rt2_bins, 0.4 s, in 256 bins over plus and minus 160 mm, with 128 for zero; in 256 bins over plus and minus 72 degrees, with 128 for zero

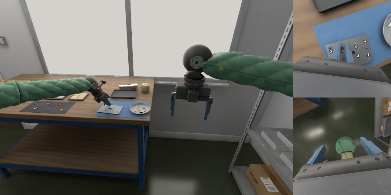R 640 -49 230, 0 0 -100, 0 -100 0, 110. L 970 447 29, 45 -22 -87, -45 -89 0, 13. Camera 154 20 552, 87 17 -47, 19 -98 0

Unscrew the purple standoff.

0 128 128 128 128 128 128 0 130 128 128 128 128 73 224
